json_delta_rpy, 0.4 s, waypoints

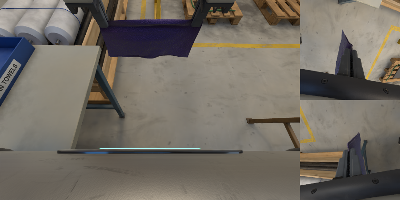R 416 -114 1047, 29 0 -96, -96 0 -29, 3. L 414 113 1048, 29 0 -96, 96 0 29, 3. Base. Head 0 63. Camera 104 0 1231, 45 0 -89, 0 -100 0

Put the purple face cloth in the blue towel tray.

{"right": {"position": {"x": -0.4, "y": -0.9, "z": 0.3}, "rotation": {"roll": 0.0, "pitch": 0.5, "yaw": 0.0}, "grip": 0.01}, "left": {"position": {"x": -0.4, "y": 0.4, "z": 0.2}, "rotation": {"roll": 0.3, "pitch": 0.2, "yaw": 0.3}, "grip": 0.01}, "base": {"forward": 65.9, "left": 0.0, "turn_left": 0.0}}
